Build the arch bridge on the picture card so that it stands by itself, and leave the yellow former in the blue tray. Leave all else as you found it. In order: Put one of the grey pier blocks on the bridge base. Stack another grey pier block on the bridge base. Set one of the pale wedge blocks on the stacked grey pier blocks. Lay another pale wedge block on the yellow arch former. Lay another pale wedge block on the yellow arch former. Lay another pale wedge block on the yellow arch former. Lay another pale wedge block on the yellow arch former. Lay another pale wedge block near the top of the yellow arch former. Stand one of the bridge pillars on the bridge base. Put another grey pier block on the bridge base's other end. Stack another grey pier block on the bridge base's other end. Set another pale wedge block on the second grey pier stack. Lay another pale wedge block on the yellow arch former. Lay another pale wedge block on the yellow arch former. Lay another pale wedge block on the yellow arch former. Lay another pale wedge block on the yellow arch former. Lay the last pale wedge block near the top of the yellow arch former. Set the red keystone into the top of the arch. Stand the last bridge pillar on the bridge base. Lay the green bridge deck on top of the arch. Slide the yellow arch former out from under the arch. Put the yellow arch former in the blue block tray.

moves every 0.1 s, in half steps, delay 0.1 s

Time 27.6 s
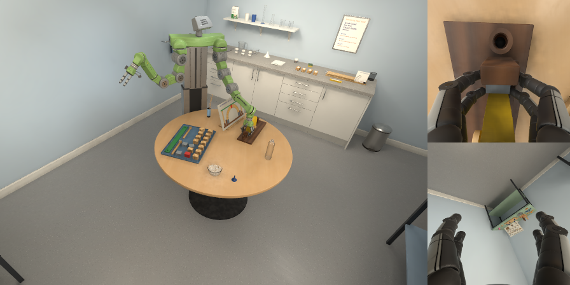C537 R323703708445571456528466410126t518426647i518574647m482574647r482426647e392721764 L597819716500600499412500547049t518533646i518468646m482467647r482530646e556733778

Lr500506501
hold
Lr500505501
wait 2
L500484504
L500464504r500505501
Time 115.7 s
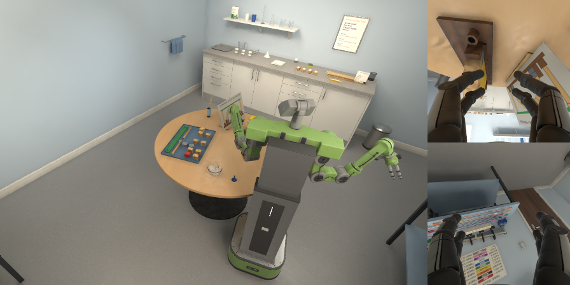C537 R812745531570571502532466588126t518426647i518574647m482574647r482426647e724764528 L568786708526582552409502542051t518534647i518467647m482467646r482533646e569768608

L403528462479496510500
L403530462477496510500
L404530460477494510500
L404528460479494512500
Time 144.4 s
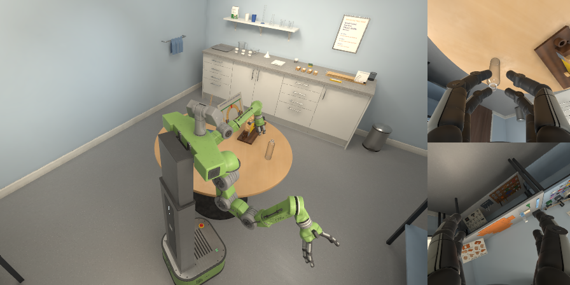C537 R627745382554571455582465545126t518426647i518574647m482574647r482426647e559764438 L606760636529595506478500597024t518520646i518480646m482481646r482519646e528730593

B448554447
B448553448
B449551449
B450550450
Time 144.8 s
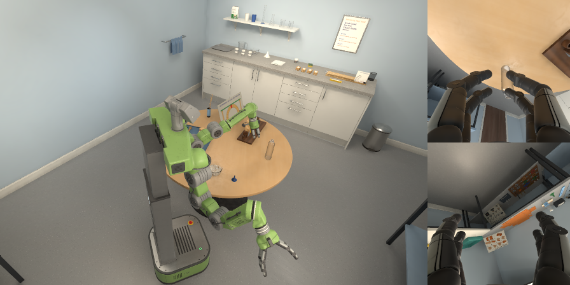C537 R576745370547571447588465532126t518426647i518574647m482574647r482426647e518764436 L595760624530595502493500600024t518520646i518480646m482481646r482519646e511730593

B452549452
B453548453
B455545455
B457543457
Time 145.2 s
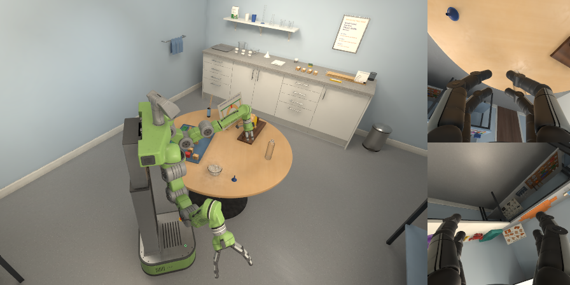C537 R528745366539571441592465519126t518426647i518574647m482574647r482426647e479764440 L583760614530595497508500600024t518520646i518480646m482481646r482519646e496730596

B459541459
B461539461
B463537464
B466534467
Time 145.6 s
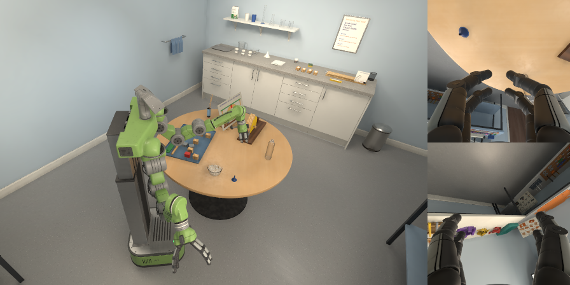C537 R486745368531571437594465507126t518426647i518574647m482574647r482426647e448764447 L572760607529595494520500598024t518520646i518480646m482481646r482519646e483730600

B469531469
B472528472
B474525475
B477522478
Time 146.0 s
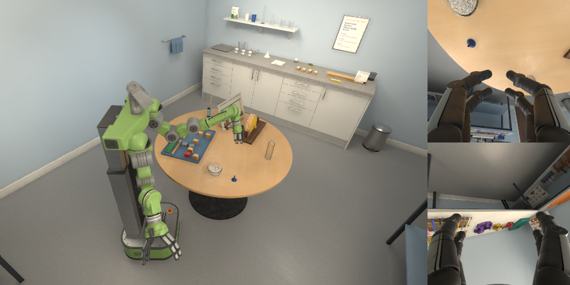C537 R455745373525571434594465499126t518426647i518574647m482574647r482426647e424764455 L563760604528595491529501596024t518520646i518480646m482481646r482519646e474730605

B480519480
B484516483
B487513487
B490509491
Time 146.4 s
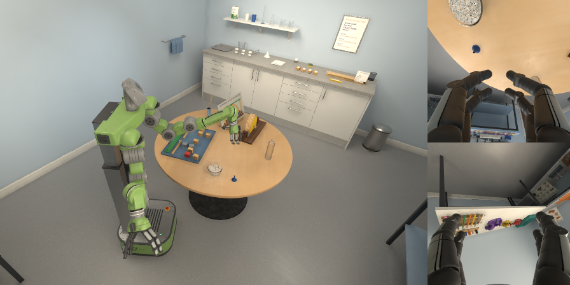C537 R436745378521571433594465493126t518426647i518574647m482574647r482426647e410764462 L557760601528595489535501594024t518520646i518480646m482481646r482519646e468730608

B493506494
hold
B498502498
B497504496
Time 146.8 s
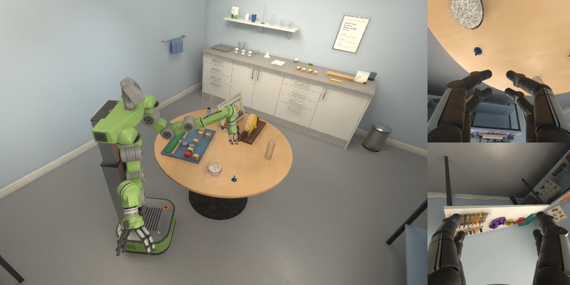C537 R430745380520571432593465491126t518426647i518574647m482574647r482426647e405764464 L555760601528595489537501593024t518520646i518480646m482481646r482519646e466730609

B494508492
B491512489
B488516485
B485520482
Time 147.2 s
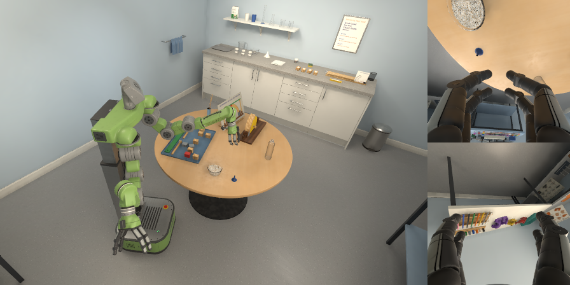C537 R424745381518571432593466489126t518426647i518574647m482574647r482426647e401764467 L554761600527596488538500592024t518520646i518480646m482481646r482519646e465731610

B482524478
B480528475
B477531472
B475534469
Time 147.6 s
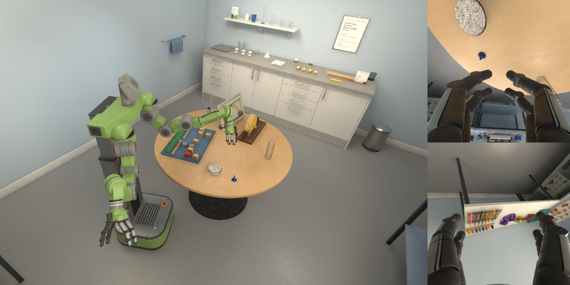C537 R406745389514571431592466483126t518426647i518574647m482574647r482426647e388764476 L549760599526596487544500590024t518520646i518480646m482481646r482519646e461731615

B473538465
B471541462
B468544460
B466547458
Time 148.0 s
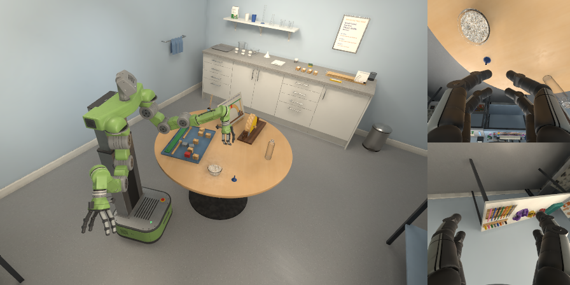C537 R378745404507571430590466474126t518426647i518574647m482574647r482426647e370764491 L542760598525596484553500585024t518520646i518480646m482481646r482519646e456730623

B465549455
B464552453
B462554451
B460556450
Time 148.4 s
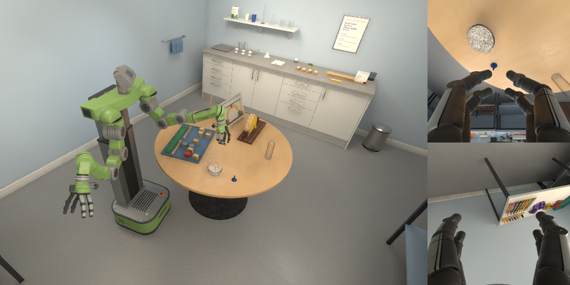C537 R345745427498571430586465462126t518426647i518574647m482574647r482426647e348764515 L532760598523595481564500577024t518520646i518480646m482481646r482519646e451730633

B459558448
B459560446
B458561445
B457562444
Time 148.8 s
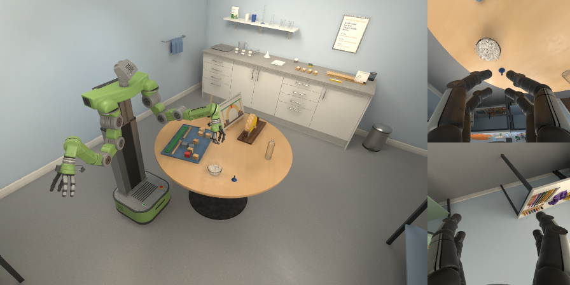C537 R310745459487571431579465450126t518426647i518574647m482574647r482426647e326764546 L521760600520595478575500566024t518520646i518480646m482481646r482519646e446730647

B457562444
B457563443
B456563444
B456563443
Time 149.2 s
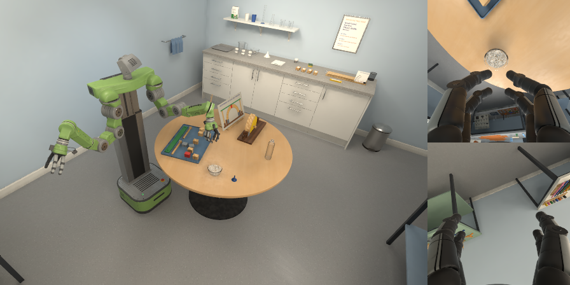C537 R278745500476571434570465437126t518426647i518574647m482574647r482426647e309764582 L510760603515595475585500553024t518520646i518480646m482481646r482519646e444730662

B456563443
B457562444
B457562445
B458560446
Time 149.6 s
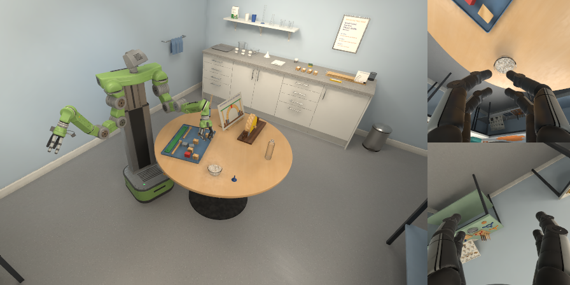C537 R253745545465571439558465426126t518426647i518574647m482574647r482426647e297764622 L499760608511595472592500538024t518520646i518480646m482481646r482519646e444730678

B459559447
B460557449
B461555450
B463553452
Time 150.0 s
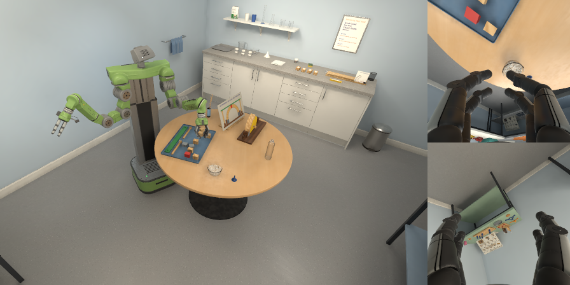C537 R237745592456571445546465418126t518426647i518574647m482574647r482426647e293764660 L490760615506595471597500523024t518520646i518480646m482481646r482519646e447730692

B464551454
B466549456
B467546458
B470543461
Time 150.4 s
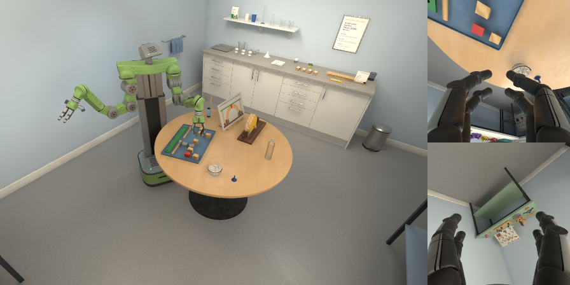C537 R229745633449571452534465413126t518426647i518574647m482574647r482426647e294764694 L483760622502595470600500510024t518520646i518480646m482481646r482519646e451730704

B472539464
B474536467
B476533470
B478530473
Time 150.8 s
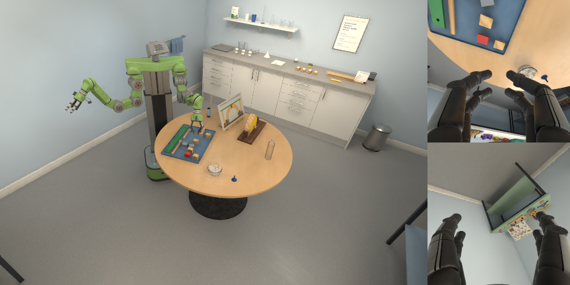C537 R228745667444571458525465409126t518426647i518574647m482574647r482426647e298764720 L479760628499595470600501499024t518520646i518480646m482481646r482519646e455730713

B481525476
B484522480
B486518484
B489514487
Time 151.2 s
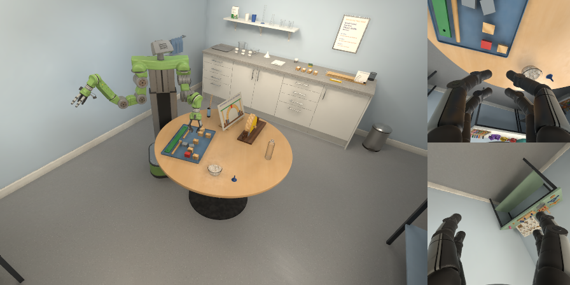C537 R228745690441571462518465408126t518426647i518574647m482574647r482426647e302764737 L476760632497595470600501491024t518520646i518480646m482481646r482519646e458730719

B492510490
B495507494
hold
hold
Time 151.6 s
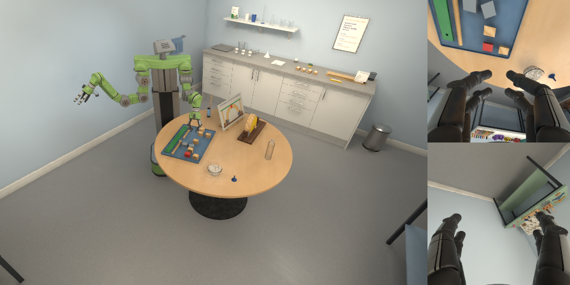C537 R229745699440571464515465407126t518426647i518574647m482574647r482426647e304764744 L475760634496595470599501488024t518520646i518480646m482481646r482519646e460730722

hold
hold
hold
hold
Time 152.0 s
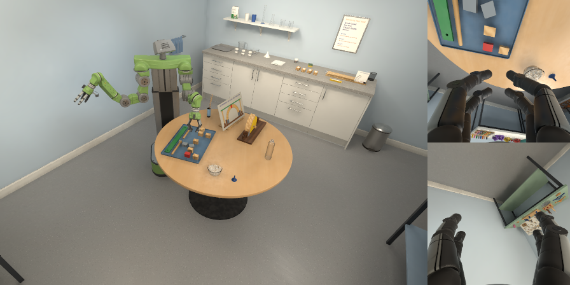C537 R229745699440571464515466407126t518426647i518574647m482574647r482426647e304764744 L474761634496596471599500488024t518520646i518480646m482481646r482519646e460730722

hold
hold
hold
L491514509502502500500
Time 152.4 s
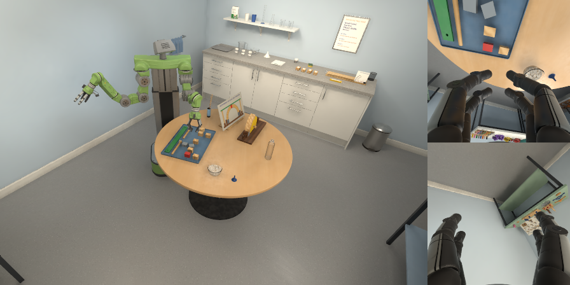C537 R229745699440571464515466407126t518426647i518574647m482574647r482426647e304764744 L475760634496595471599501488024t518520646i518480646m482481646r482519646e460730722

L480530518504504498500
L465548526508504497500
L456560532510506497500
L450570535512508497500
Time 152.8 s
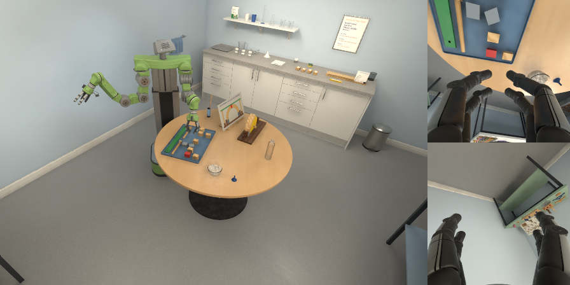C537 R229745699440571464515466407126t518426647i518574647m482574647r482426647e304764744 L469768638497597475599500486024t518520646i518480646m482481646r482519646e457735724

L448574537512508497500
L446574539514508497500
L446574539514508497500
L446576539514508497500
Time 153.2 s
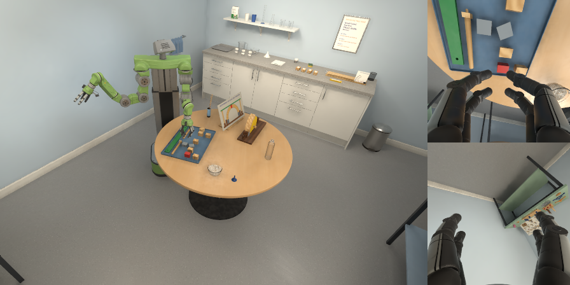C537 R229745699440571464515466407126t518426647i518574647m482574647r482426647e304764744 L457784645498599484598499480024t518520646i518480646m482481646r482520646e451744728

L448576539512508497500
L448574539512510497500
L448574539512510499500
L450570535512508499500
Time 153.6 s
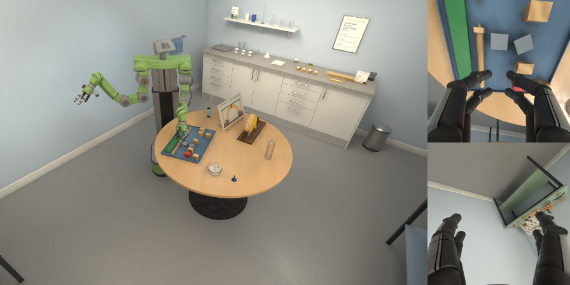C537 R229745699440571464515466407126t518426647i518574647m482574647r482426647e304764744 L446800653499600493596499473024t518520646i518480646m482481646r482520646e445752733

L454562531512506497500
L465548524510504499500
L476534518506504501500
L489516511502502500500
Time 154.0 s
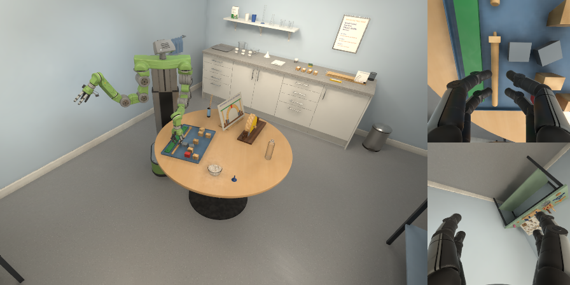C537 R229745699440571464515466407126t518426647i518574647m482574647r482426647e304764744 L437812659500600501595500470024t518520646i518480646m482481646r482520646e441757735

hold
hold
hold
hold
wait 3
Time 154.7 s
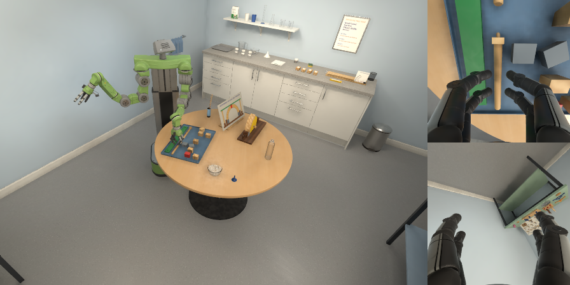C537 R229745699440571464515466407126t518426647i518574647m482574647r482426647e304764744 L436814660500600502595500469024t518520646i518480646m482481646r482520646e440758736

hold
L502516500
L502532500500498500500
L502538502
L500534502
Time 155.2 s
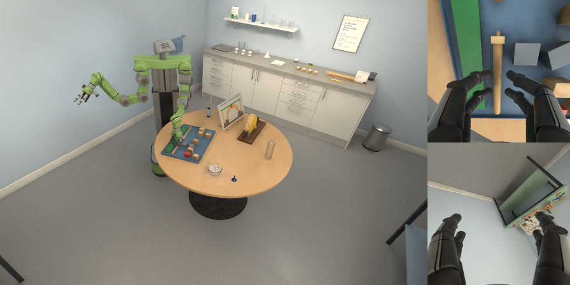C537 R229745699440571464515466407126t518426647i518574647m482574647r482426647e304764744 L436818660500600502595500470024t518520646i518480646m482481646r482520646e440759735

L500532502
L502528502
L502516504
L502504502
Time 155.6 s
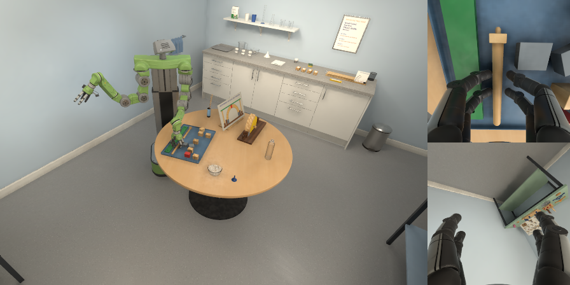C537 R229745699440571464515466407126t518426647i518574647m482574647r482426647e304764744 L436825660501600502595500470024t518520646i518480646m482480646r482520646e440763735

hold
Lt500498500i500502500m500503500r500498500
Lt500495500i500504500m500505500r500495500
Li500505500
Lt500495500i500505500m500505500r500495500
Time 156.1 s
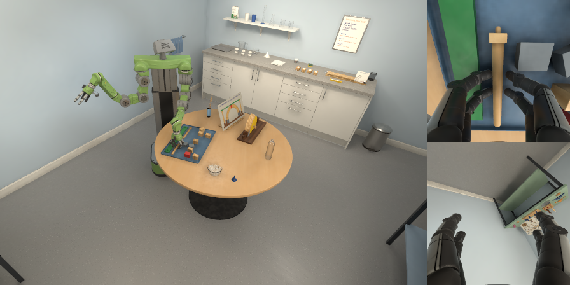C537 R229745699440571464515466407126t518426647i518574647m482574647r482426647e304764744 L436825660500600502595500470020t518518646i518482646m482482647r482518646e440763736

Lt500496500i500505500m500504500r500499500
Lt500489495i500516493m500516493r500484493
Lt500478488i500531482m500532482r500468482
Lt500473484i500539475m500539475r500460475
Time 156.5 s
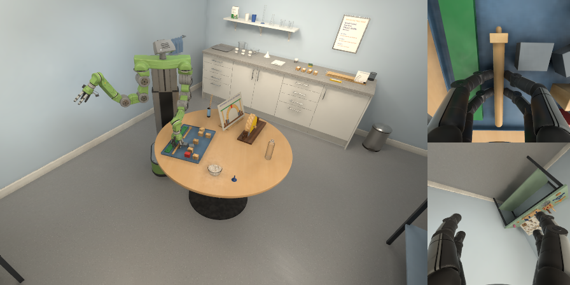C537 R229745699440571464515466407126t518426647i518574647m482574647r482426647e304764744 L436825660500600502595500470013t518514646i518485646m482486646r482515646e440763736

Lt500473484m500538475r500461475
Lt500472484i500539474m500539474r500460474
Li500540474m500540473
Lt500472484
hold
L502496502
L500480502
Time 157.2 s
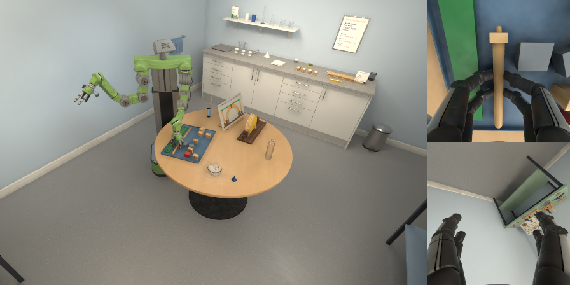C537 R229745699440571464515466407126t518426647i518574647m482574647r482426647e304764744 L436825660500600502595500470010t518513645i518486646m482487646r482513645e440763736

L502458502
L508436503500500498500
L520426504503502494500
L548436503505506488500
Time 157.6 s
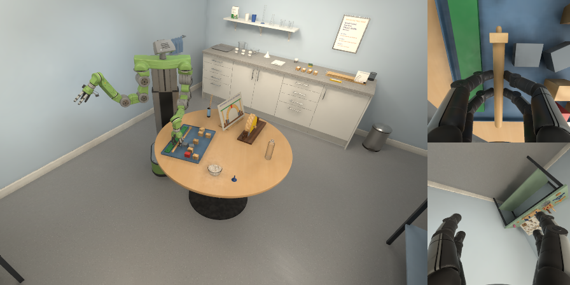C537 R229745699440571464515466407126t518426647i518574647m482574647r482426647e304764744 L436817660501600502595500470010t518513645i518486646m482487646r482513645e440760736

L576452504508512483500e514480485
L590462507510514479500e517486488
L593466512510514477500e517488490
L599466514513514475500e517488492
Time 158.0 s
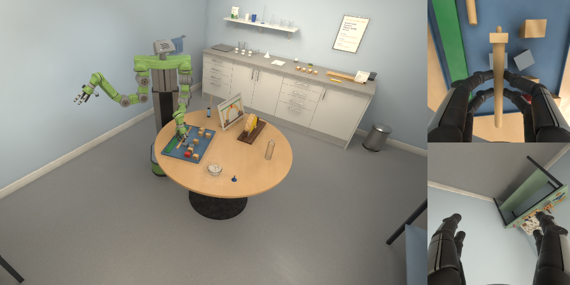C537 R229745699440571464515466407126t518426647i518574647m482574647r482426647e304764744 L450807661512599506592491463010t518513645i518486646m482487646r482513645e443755734

L603468519515516473500e519494492
Re502500498 L607468519515516473500e521502490
L606472521517514474500
L606478525519514474500
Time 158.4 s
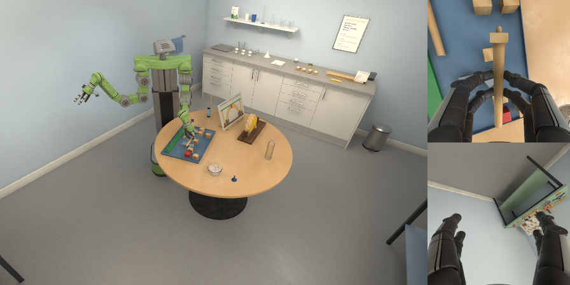C537 R229745699440571464515466407126t518426647i518574647m482574647r482426647e304764744 L472800664531594513585479451010t518513645i518486646m482487646r482513645e447753732

L608480525519514474500
L606484527519514474500
L604486529521514474500
L599490531521512474500
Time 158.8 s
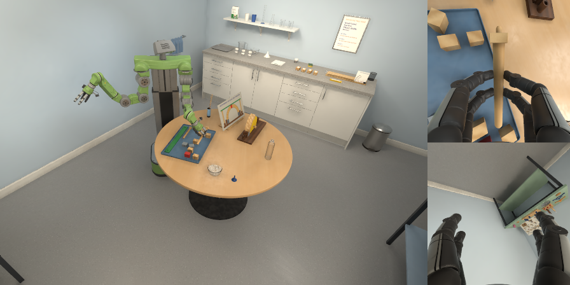C537 R229745699440571464515466407126t518426647i518574647m482574647r482426647e304764744 L495795670548585522575473440010t518513645i518486646m482487646r482513645e453756731

L595492530521510476500
L597492530521512476500
L605492533523512474500
L607494537523512474500
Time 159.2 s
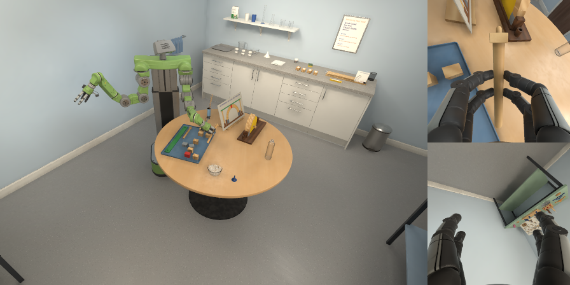C537 R229745699440571464515466407126t518426647i518574647m482574647r482426647e304764744 L516793676564571530565472429010t518513645i518486646m482487646r482513645e458762731

L607494537523512474500
L607494537525514474500
L607494537525514472500
L601492537525514474500
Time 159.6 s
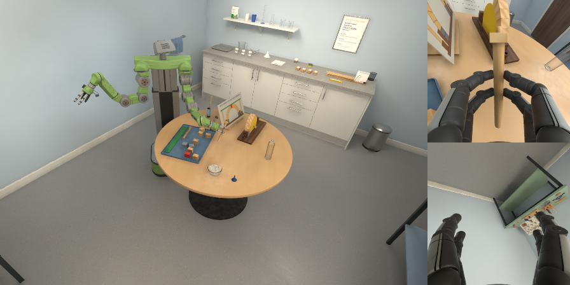C537 R229745699440571464515466407126t518426647i518574647m482574647r482426647e304764744 L539791684577553535554475420010t518513645i518486646m482487646r482513645e464767734

L597492534523514474500
L593492534523514474500
L591492532525514476500
L593490532527516477500
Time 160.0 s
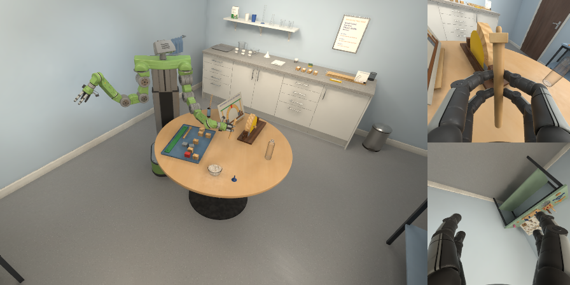C537 R229745699440571464515466407126t518426647i518574647m482574647r482426647e304764744 L560789691587532536543482412010t518513645i518486646m482487646r482513645e469771737

L593490530527516475500
L586492527525514476500
L574492522522512480500
L555494516518510484500
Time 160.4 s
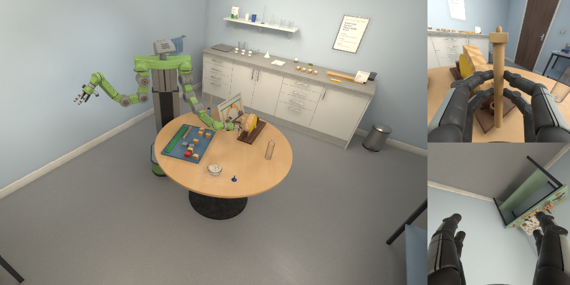C537 R229745699440571464515466407126t518426647i518574647m482574647r482426647e304764744 L579786698594511532533493406010t518513645i518486646m482487646r482513645e476772741

L537498512511508487500
L519498506
L506498503502502498500
hold
